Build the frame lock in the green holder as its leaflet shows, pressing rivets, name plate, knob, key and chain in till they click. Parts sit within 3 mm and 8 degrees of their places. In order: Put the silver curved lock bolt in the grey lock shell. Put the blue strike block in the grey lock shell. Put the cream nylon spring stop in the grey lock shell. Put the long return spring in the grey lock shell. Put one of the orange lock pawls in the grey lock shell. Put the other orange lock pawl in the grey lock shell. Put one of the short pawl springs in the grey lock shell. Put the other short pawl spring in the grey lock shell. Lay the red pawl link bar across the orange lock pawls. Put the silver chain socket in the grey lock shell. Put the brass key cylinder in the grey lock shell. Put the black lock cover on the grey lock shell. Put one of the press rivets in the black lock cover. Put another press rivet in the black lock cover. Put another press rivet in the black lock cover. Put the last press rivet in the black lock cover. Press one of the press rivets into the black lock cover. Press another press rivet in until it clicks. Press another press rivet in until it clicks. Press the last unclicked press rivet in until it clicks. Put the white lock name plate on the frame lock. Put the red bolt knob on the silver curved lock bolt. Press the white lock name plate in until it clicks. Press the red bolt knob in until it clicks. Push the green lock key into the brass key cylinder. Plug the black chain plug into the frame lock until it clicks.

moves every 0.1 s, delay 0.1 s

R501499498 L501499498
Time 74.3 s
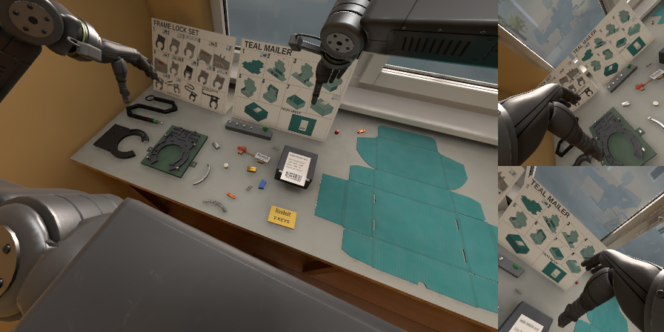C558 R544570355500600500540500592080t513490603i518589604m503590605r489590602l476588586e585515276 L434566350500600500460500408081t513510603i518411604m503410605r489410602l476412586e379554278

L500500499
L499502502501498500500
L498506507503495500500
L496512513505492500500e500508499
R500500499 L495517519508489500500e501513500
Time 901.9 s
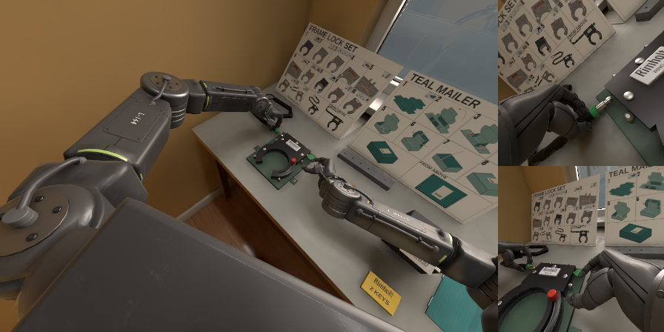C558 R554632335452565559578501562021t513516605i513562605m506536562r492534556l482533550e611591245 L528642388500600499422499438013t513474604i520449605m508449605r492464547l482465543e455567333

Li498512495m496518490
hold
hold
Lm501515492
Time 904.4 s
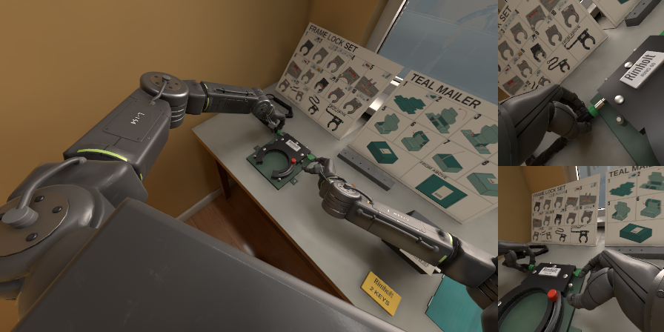C558 R553632335452565559578502562021t513516605i513562605m506536562r492534556l482533550e611591244 L530642385500600501418500442012t512474604i519449604m508450605r492464547l482465543e455567333

hold
hold
Lt500472488m498515492
hold
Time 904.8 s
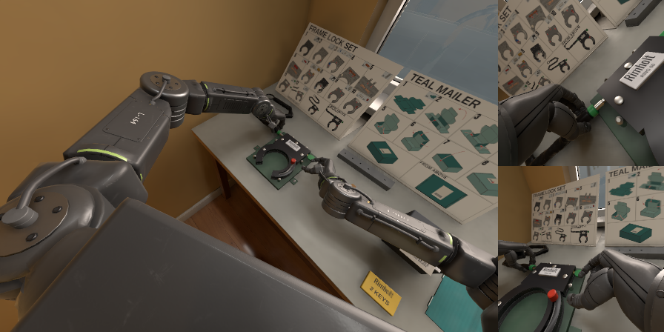C558 R553632335452565559578501562021t513516605i513562605m506536562r492534556l482533550e611591244 L530642385500600501418500442013t511474604i519448605m505449605r492464547l482465543e455566333

hold
L499499496m501516491
L500499496
L501499495
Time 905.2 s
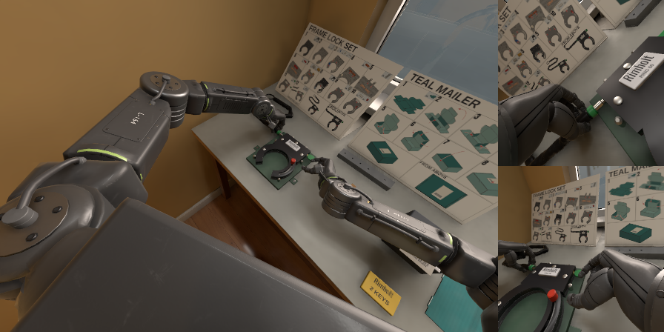C558 R553632335452565559578502562021t513516605i513562605m506536562r492534556l482533550e611591244 L530642385500600501418500442013t511474604i519448605m502450605r492464547l482465543e455566333

L501499496
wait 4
L499499498
L498500499
L497500501
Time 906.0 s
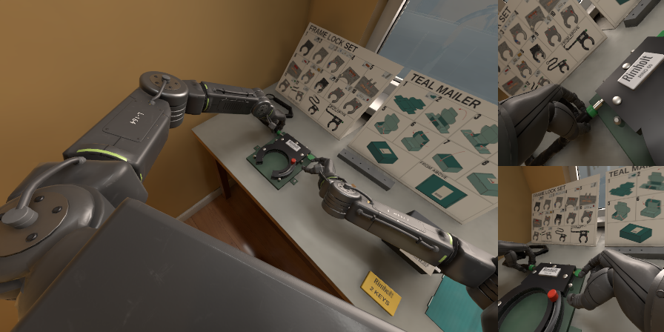C558 R553632335452565559578501562021t513516605i513562605m506536562r492534556l482533550e611591244 L530642385500600501418500442012t510474604i519448605m502450605r492464547l482465543e455566333

L496500502
hold
hold
L499500498
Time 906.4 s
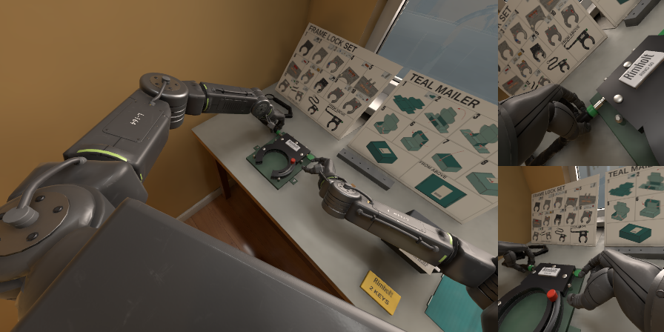C558 R553632335452565559578501562021t513516605i513562605m506536562r492534556l482533550e611591245 L530642386500600501418500442012t511474604i519448605m502450604r492464547l482465543e455567333

L501500497
L502499495
L503499495
L504499494e504497500
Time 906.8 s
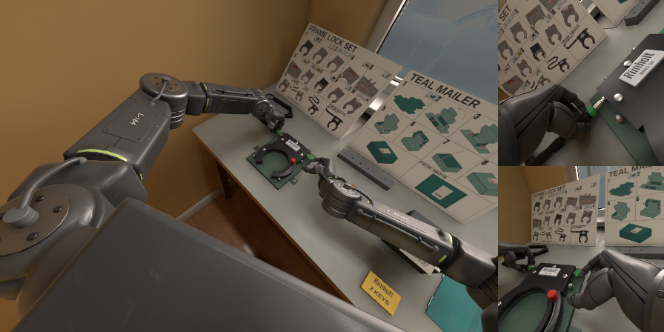C558 R553632335452565559578501562021t513516605i513562605m506536562r492534556l482533550e611591245 L530643386500600501418500442012t511474604i519448605m502450605r492464547l482465543e455567333

L504498493
hold
Lt502472488i498513495m502517491
hold
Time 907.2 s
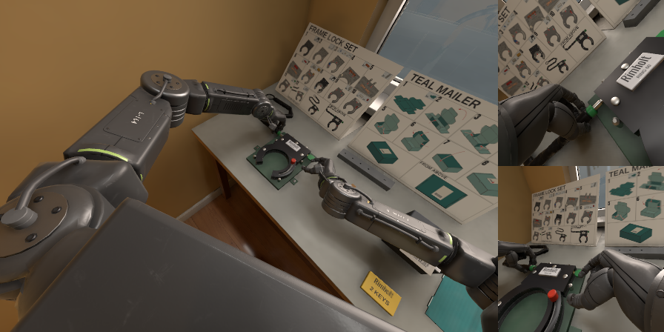C558 R554632335452565559578501562021t513516605i513562605m506536562r492534556l482533550e611591244 L531643384500600501418500442012t510474604i519448605m502450605r492464547l482465543e456566333

Lm501516492
Lm498514493
Lm498513494
hold
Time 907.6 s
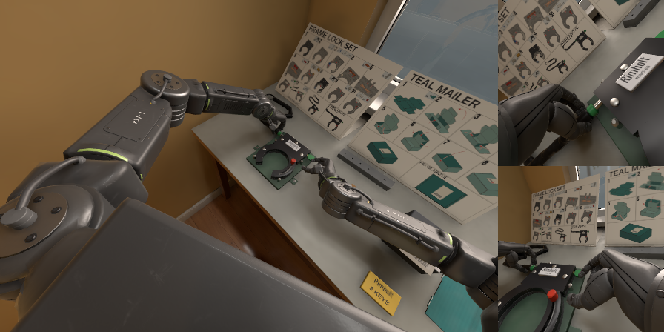C558 R553632335452565559578502562021t513516605i513562605m506536562r492534556l482533550e611591244 L531643384500600501418500442012t512474604i518448604m507450605r492464547l482465543e456566333

Lm499515492
Lm498514493
hold
L500499498t504461478i499519492m500521487
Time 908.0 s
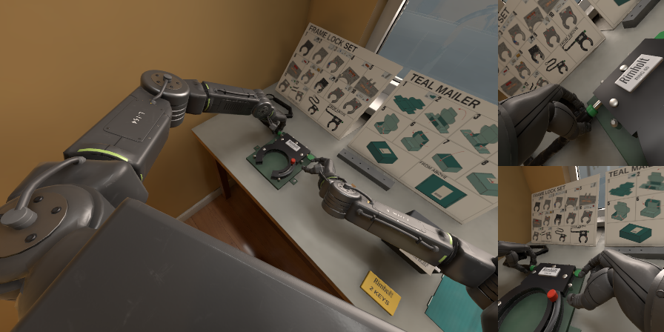C558 R553632335452565559578501562021t513516605i513562605m506536562r492534556l482533550e611591245 L531643384500600501418500442012t511474604i518448604m504450605r492464547l482465543e456566333

L502499495t506457472i498522490m497522486
L504499492t506456471i497523489m496523486
L506499490m497524485
L507498489
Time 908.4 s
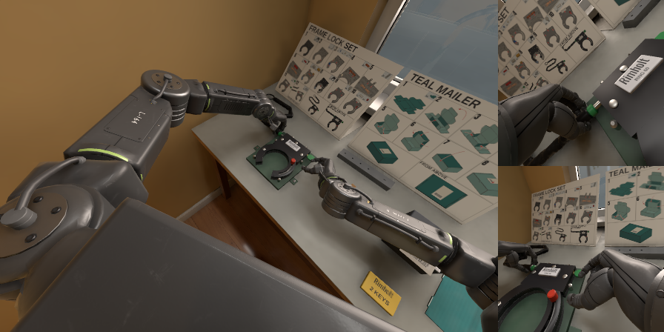C558 R553632335452565559578502562021t513516605i513562605m506536562r492534556l482533550e611591244 L532643383500600501418500442011t512473604i521448605m506449605r492464547l482465543e456566333

L508498489500501500500
L507499489
L505499491
L505499491
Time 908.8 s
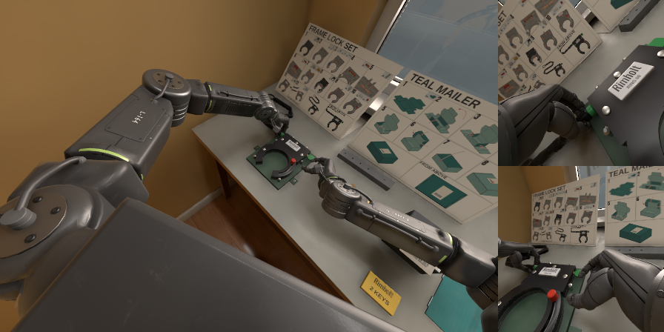C558 R553632335452565559578502562021t513516605i513562605m506536562r492534556l482533550e611591244 L534643381499600501418500442011t511473604i518448605m506449605r492464547l482465543e457565333

hold
hold
Lt509457472m497525484
hold
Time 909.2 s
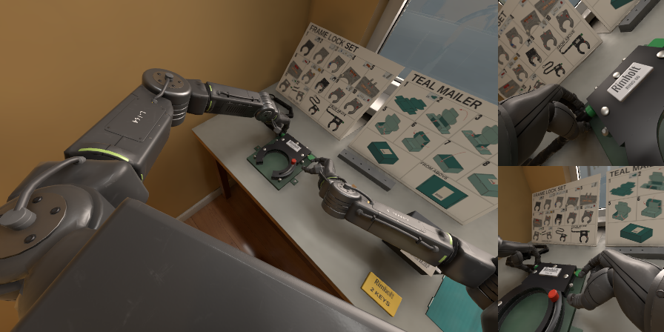C558 R546632332452565559578501562021t513516605i513562605m506536562r492534556l482533550e604591241 L527643377499600501418500442011t510473604i518448605m506449605r492464547l482465543e449565330

hold
L505499491
L506499490
L507499489t510456470m498524486
L508499488
hold
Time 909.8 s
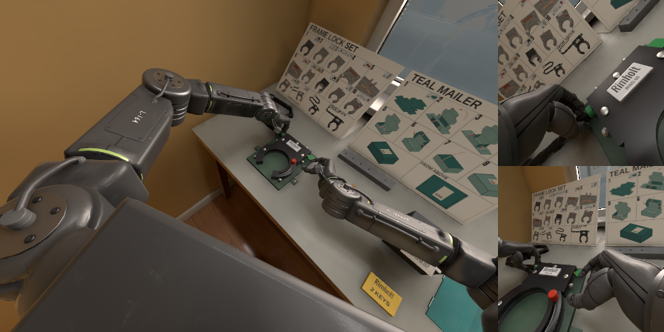C558 R546632332452565559578501562021t513516605i513562605m506536562r492534556l482533550e604591241 L527643377499600501418500442011t510473604i518448605m505449605r492464547l482465543e450565330

hold
hold
hold
L507500489
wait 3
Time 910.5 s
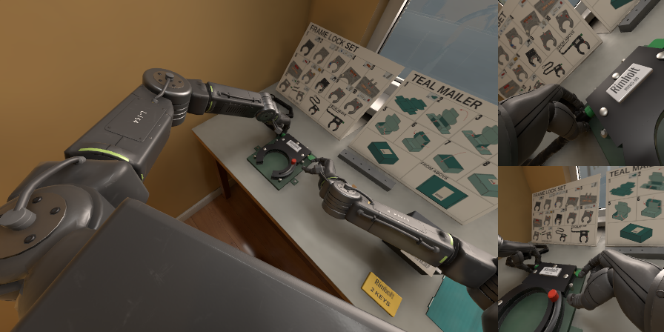C558 R546632331452565559578501562021t513516605i513562605m506536562r492534556l482533550e604591240 L528643377499600502419500442011t509472604i518448605m504449606r492464547l482465543e450565330

L505500491
L503499493
L501499496
L499499499
L497499501
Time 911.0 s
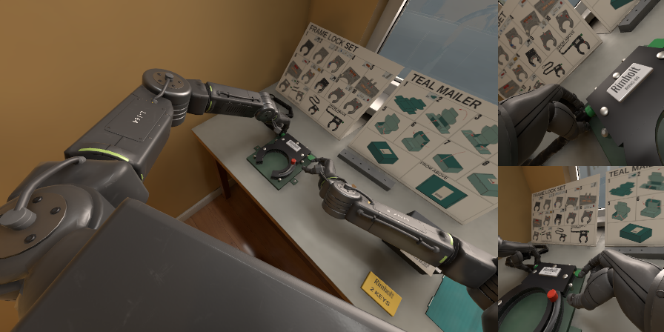C558 R546632332452565559578501562021t513516605i513562605m506536562r492534556l482533550e604591241 L527643378499600501418500442011t510472604i518448605m504449605r492464547l482465543e450565330

L495499503
L495499504
L495500504
L496500503
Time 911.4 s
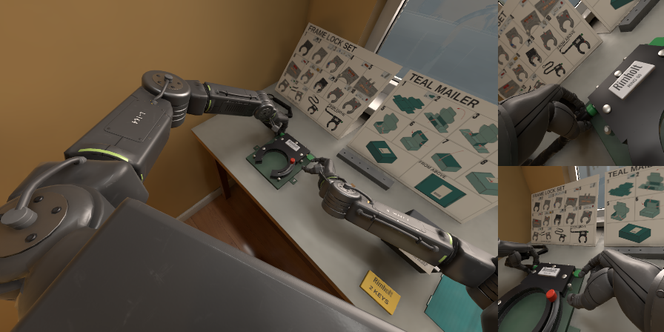C558 R553632335452565559578501562021t513516605i513562605m506536562r492534556l482533550e611591245 L533643382500600501418500443011t512473604i519448605m505450605r492464547l482465543e456566334

hold
hold
hold
Lt506456470
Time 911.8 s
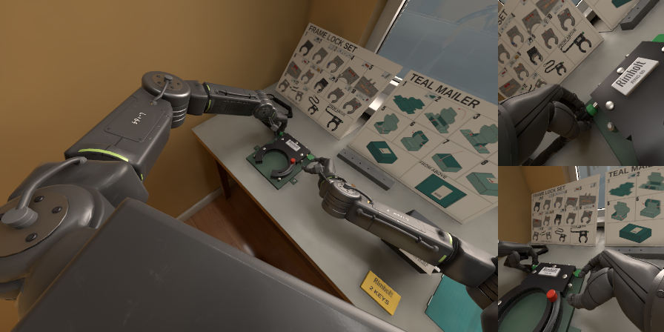C558 R553632335452565559578501562021t513516605i513562605m506536562r492534556l482533550e611591245 L532643383500600501418500443011t512473604i519448605m505450605r492464547l482465543e456566333

hold
L500499498
L501499497
L502499495
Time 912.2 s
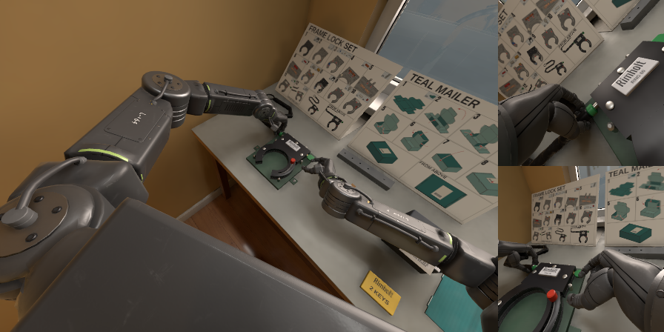C558 R553632335452565559578501562021t513516605i513562605m506536562r492534556l482533550e611591245 L532643383500600501418500443011t512473604i519448605m505450605r492464547l482465543e456566333

L504498493
L505498492501500501500e506496501
L505498491e506495501
L505498492502499501500
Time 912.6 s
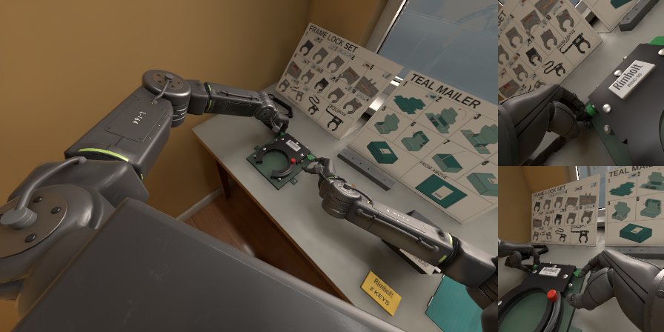C558 R554632335452565559578501562021t513516605i513562605m506536562r492534556l482533550e611591244 L534643381499600501418500443011t511473604i519448605m505449606r492464547l482465543e457566333

L504498492
L505498491501499501500
L505498490501500501500
L506497490501500501500
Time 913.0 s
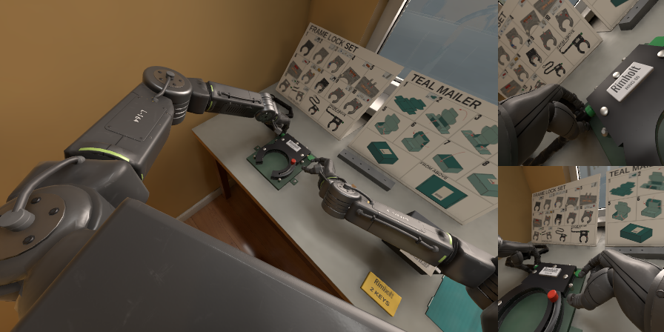C558 R546632332452565559578501562021t513516605i513562605m506536562r492534556l482533550e603591241 L527643378498600503419500441011t510472604i518448605m505449606r492464547l482465543e450564331

hold
hold
hold
hold
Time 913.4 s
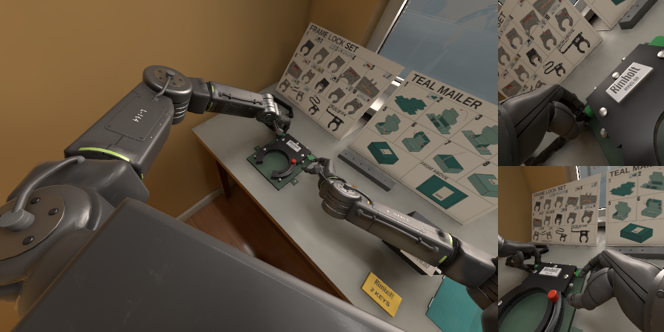C558 R546632332452565559578501562021t513516605i513562605m506536562r492534556l482533550e604591241 L527643377497600504419500441011t509472604i518448605m504449606r492464547l482465543e450564330

L505498491
L505498490500500500500
L505498489
hold
L505498489
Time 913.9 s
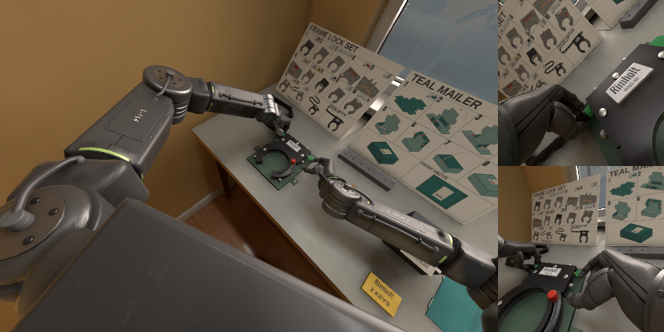C558 R546632332452565559578502562021t513516605i513562605m506536562r492534556l482533550e604591240 L527643377497600504420500440011t508472603i518448605m504448606r492464547l482465543e450564330

hold
L505498489
hold
hold
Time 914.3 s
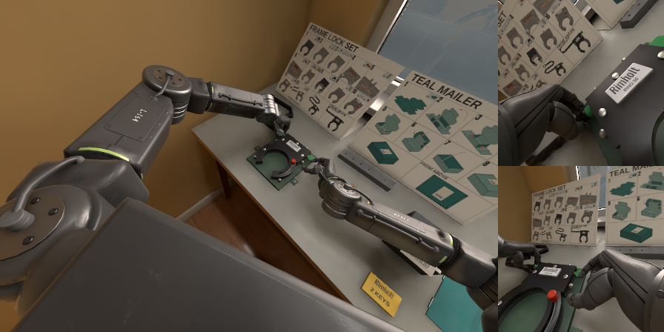C558 R546632331452565559578502562021t513516605i513562605m506536562r492534556l482533550e604591240 L527643376497600504420500440011t508472603i518447605m504448606r492464547l482465543e450564330

hold
L506498489
L506498488
L507497488
L507497487
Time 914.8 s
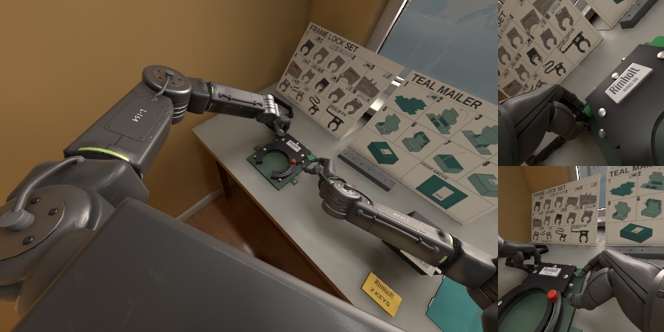C558 R546632331452565559578502562021t513516605i513562605m506536562r492534556l482533550e604591240 L527643376497600504420500439011t508471603i518447605m504448606r492464547l482465543e450563330

hold
hold
hold
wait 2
L504498492499502499500
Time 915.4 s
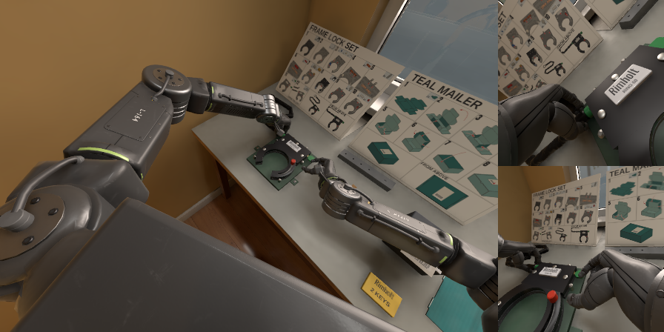C558 R546632331452565559578502562021t513516605i513562605m506536562r492534556l482533550e604591240 L527642376496600504421500439011t507471603i518447605m504448607r492464547l482465543e450563330

L502498495
L500498498498503498500
L498499501
L497499502498503498500
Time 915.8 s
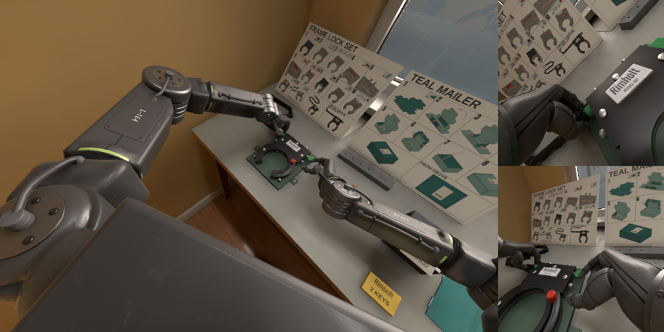C558 R546632331452565559578501562021t513516605i513562605m506536562r492534556l482533550e604591241 L527642377498600503420500440011t508471603i518447605m505448606r492464547l482465543e450564331

L496499504499503499500
L495500505
L495500505499502499500
L495500504
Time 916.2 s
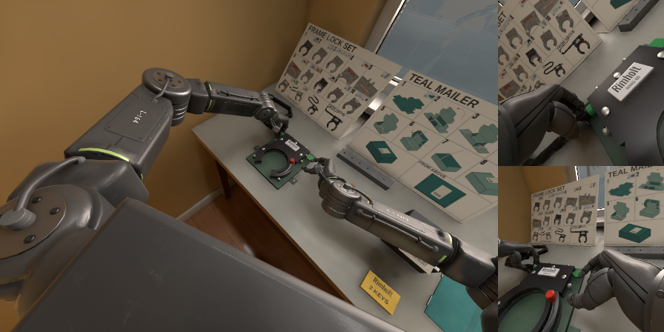C558 R553632335452565559578501562021t513516605i513562605m506536562r492534556l482533550e611591245 L533643382499600502418500442011t510471604i519447605m505449606r492464547l482465543e456565334

L496499503
hold
hold
hold
L499499500
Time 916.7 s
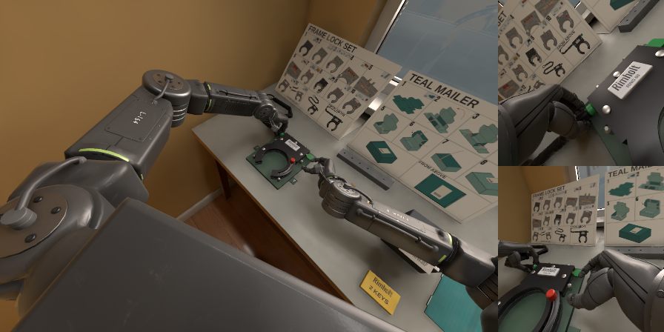C558 R553632335452565559578502562021t513516605i513562605m506536562r492534556l482533550e611591245 L533643382500600501418500443011t512472604i519447605m505449606r492464547l482465543e456566334

L500499497
L501498497
hold
hold
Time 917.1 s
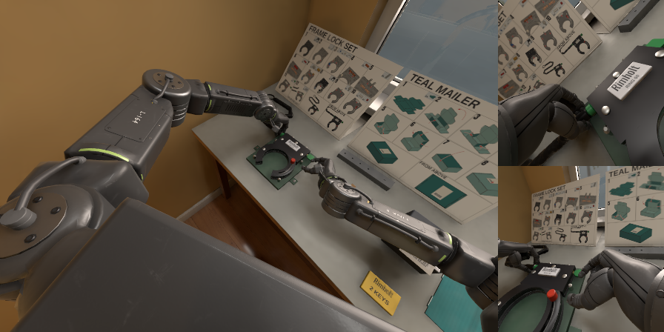C558 R553632335452565559578502562021t513516605i513562605m506536562r492534556l482533550e611591245 L533643381500600501418500443011t511472604i519447605m505449606r492464547l482465543e456566334

hold
Lt506457470
hold
L499499498t502475489i499513495m499513494
Lt501500500i500501500m500501500
Lt501501500i500499500m500499500
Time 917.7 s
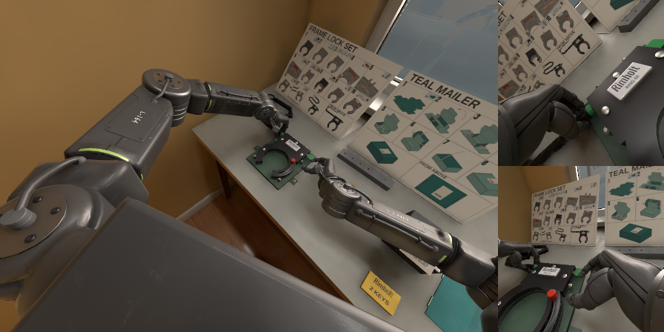C558 R553632335452565559578501562021t513516605i513562605m506536562r492534556l482533550e611591245 L533643381500600501418500443011t510472604i519447605m505449606r492464547l482465543e457565333

Lt500501500i500499500m501499500
Lt500501499i500498499m500498499
Lt500501499i500498499m500498499
L500499499t501508500i500491500m500491499r500500502l500502502
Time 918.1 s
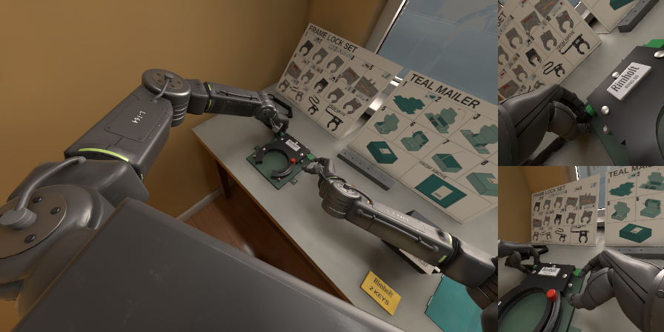C558 R554632335452565559578501562021t513516605i513562605m506536562r492534556l482533550e611591245 L533643381500600501418500443017t511475604i519445605m505446606r492464547l482465543e456565334

Li501491500m500492499r500501503l500501502
Lt501506501i501495501m500495500r500502504l500502505
Lt501502501i501500500m500499500r500501505l500500503
L499497498i500503500
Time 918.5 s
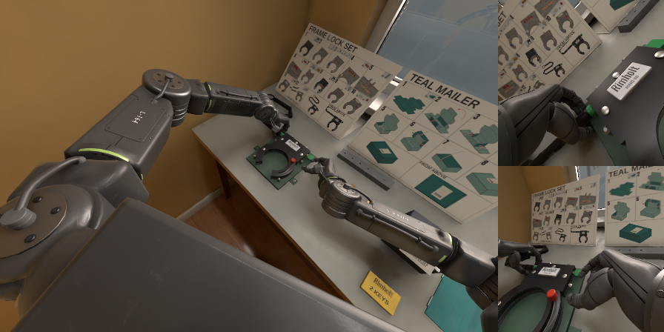C558 R554632335452565559578501562021t513516605i513562605m506536562r492534556l482533550e611591245 L533643381500600501418500443032t512482604i519436605m505439605r492465550l482466545e457565334

L499495498r500500503l501500501
L499488499r500500502l501501503e500492502
L500481499l500500501
L498474501l500500502
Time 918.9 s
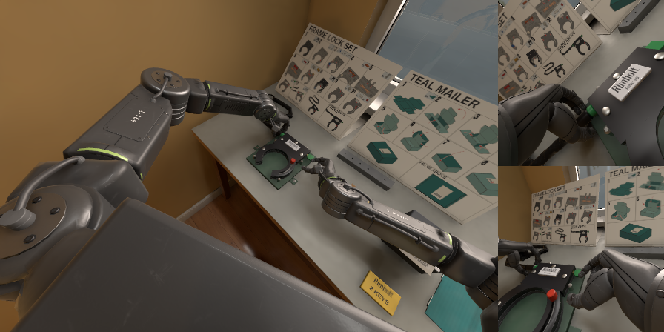C558 R553632335452565559578501562021t513516605i513562605m506536562r492534556l482533550e611591245 L533641381500600501418500443031t512482605i519439605m505439605r492466554l482467548e456564334

L496471505l500500501
L493475508
L491481511
L491489509
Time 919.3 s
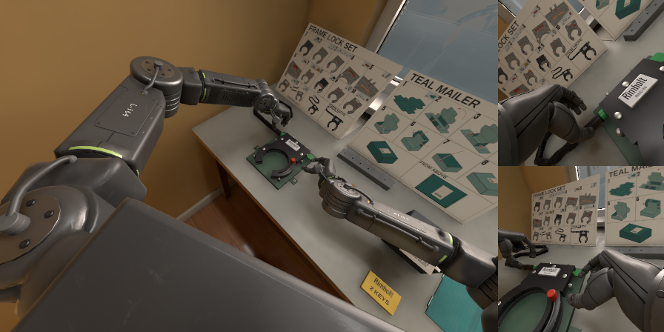C558 R553632335452565559578501562021t513516605i513562605m506536562r492534556l482533550e611591245 L532633383500600501418500443031t512482605i519439605m505439605r492466555l482467550e454559334

L495494506
hold
hold
hold
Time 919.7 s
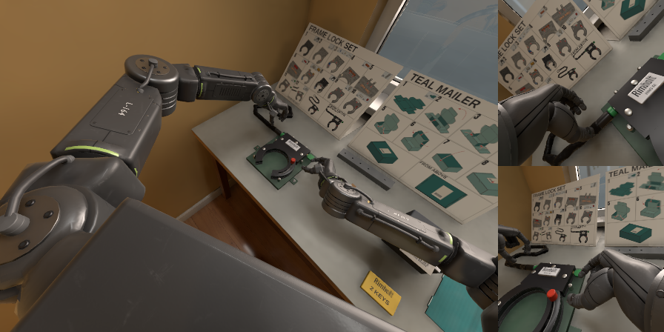C558 R554632335452565559578501562021t513516605i513562605m506536562r492534556l482533550e611591245 L530630386500600501418500443031t512482605i519439605m505439605r492466555l482467550e453559334

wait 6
R500493499t500495500i500505500 L499493499t500505500i500495500m500496500
R499487498t500490500i500511500 L498487498t500510500i500490500m500490500
R495480492t500487500i500513500 L492479495t500515500i500485500m500485500
R488477483 L482476490m500489500e477482499
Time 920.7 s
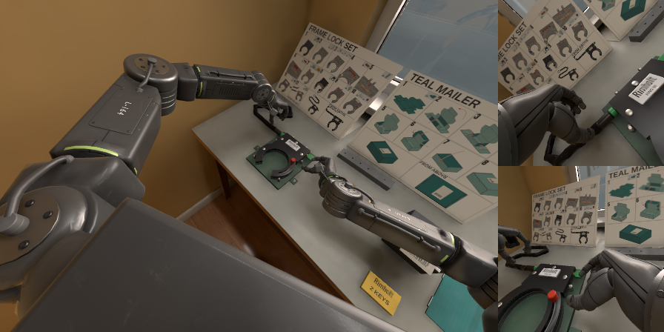C558 R554630335452565559578501562027t513512605i513567605m506536562r492534556l482533550e612590245 L530628386500600501418500443039t512486605i519435605m505435606r492466555l482467550e452558334

R478478471e501499498 L468478482e463479496
R470482460e498504497 L456482476
R466486455e494510497 L451486472
R465490454e488523491 L451489472
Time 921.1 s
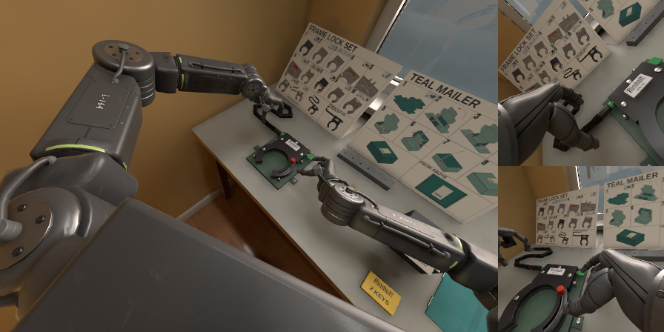C558 R548623327452565559578501562041t513503605i513576605m506536562r492534556l482533550e612590244 L521621381500600502418501443061t512498605i519424605m505424606r492466555l482467550e441551333

R467492460500499501500e472551469 L456492475
R473493466e454571446 L463494479
R482495473e449567442 L471495483
R490497479e455548451 L478496486
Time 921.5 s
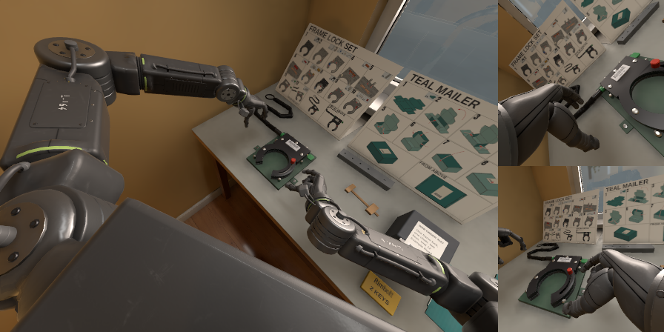C558 R537620313450565558577502564041t513502605i513576605m506536562r492534556l482533550e605604236 L507619373500600502418501443062t512498605i519423605m505424606r492466555l482467550e425549328

R495499487501502499500e471526470 L487497491
Re485512485
hold
hold
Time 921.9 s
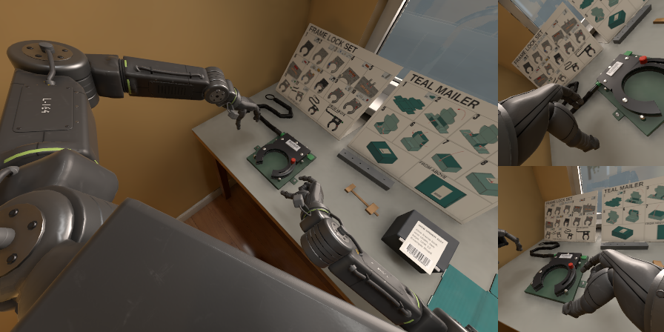C558 R531618306451565559578502563041t513502605i513576605m506536562r492534556l482533550e590615221 L497616368500600501418500443062t512498605i519423605m505424606r492466555l482467550e415547323

R500500498
hold
hold
hold
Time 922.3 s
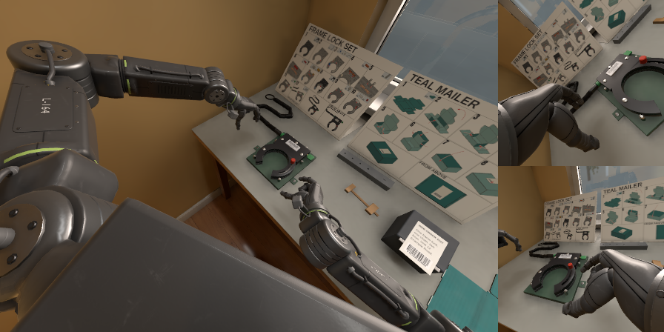C558 R534619308452565559578501562041t513502605i513576605m506536562r492534556l482533550e593616223 L501618370500600501418500443062t512498605i519423605m505424606r492466555l482467550e419548325

hold
hold
hold
R501500499
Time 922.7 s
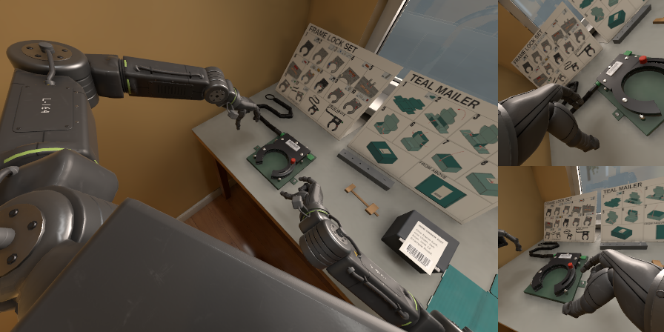C558 R534619308452565559578501562041t513502605i513576605m506536562r492534556l482533550e593616223 L501618370500600501418500443062t512498605i519423605m505424606r492466555l482467550e419548325

hold
hold
R501499499
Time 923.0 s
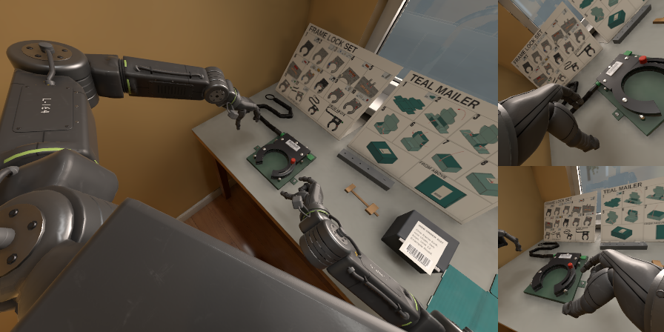C558 R534620308452565559578501562041t513502605i513576605m506536562r492534556l482533550e593616223 L501618370500600501418500443062t512498605i519423605m505424606r492466555l482467550e419548325

hold
hold
hold
hold
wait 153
done
